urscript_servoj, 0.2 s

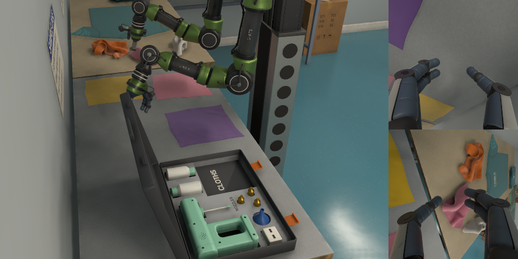R joints 19 -1 120 3 -107 67, 468 -430 159, 22 -66 -72, -7 -75 66, 42, tips 0 -30 145, 12 29 146, -12 29 146. L joints -21 -1 108 -29 -81 -123, 495 106 78, 4 -10 -99, 81 59 -2, 50, tips 0 34 145, 12 -33 147, -12 -33 147. Torso joints 668. Base. Camera 563 1454 884, -18 -81 -56, -98 22 0
servoj([0.3350, -0.0097, 2.0872, 0.0542, -1.8642, 1.1682]) # right
rq_move(170) # right
set_thumb([0.000, -0.030, 0.145]) # right
set_index([0.012, 0.029, 0.146]) # right
set_middle([-0.012, 0.029, 0.146]) # right
servoj([-0.3691, -0.0112, 1.8905, -0.5106, -1.4146, -2.1487]) # left
rq_move(153) # left
set_thumb([0.000, 0.034, 0.145]) # left
set_index([0.012, -0.033, 0.147]) # left
set_middle([-0.012, -0.033, 0.147]) # left
set_torso([0.668])
set_base([0.000, 0.000, 0.0000])

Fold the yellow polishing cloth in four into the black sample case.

servoj([0.3145, 0.0468, 2.0470, 0.1119, -1.8292, 1.4140]) # right
rq_move(169) # right
servoj([-0.4506, 0.0617, 1.8009, -0.5113, -1.4020, -2.1600]) # left
set_thumb([0.000, 0.035, 0.145]) # left
set_middle([-0.012, -0.032, 0.146]) # left
set_base([0.000, 0.000, 0.0001])
